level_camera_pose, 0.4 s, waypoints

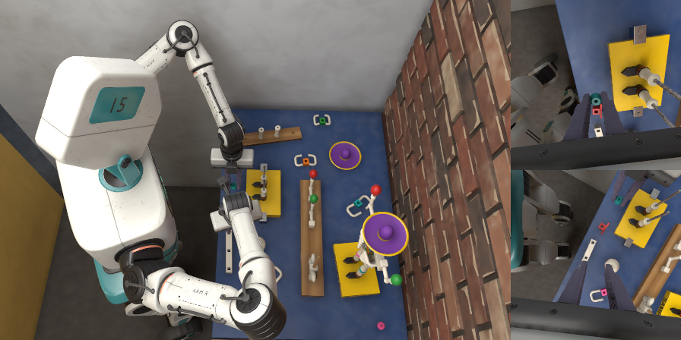R -44 1258 438, -5 99 15, 95 0 30, 34. L -57 1389 629, 0 98 -17, 100 0 -2, 20. Base. Camera 1474, 1 90 44, 100 -1 0
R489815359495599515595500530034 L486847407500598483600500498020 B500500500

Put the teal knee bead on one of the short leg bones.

R489814359 L504814404500598483600500498000
